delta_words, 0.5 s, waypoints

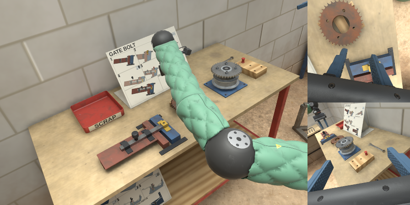R 715 475 1240, -96 27 -7, -5 8 100, 110. L 24 588 846, 17 98 2, 10 0 -99, 46. Base. Camera 767, -7 62 78, 99 12 0

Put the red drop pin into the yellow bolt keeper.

R right 0 tipaway 0 L right 137 up 3 away 123 tipaway 3 ccw 33 tipright 7 close 3 B500500500
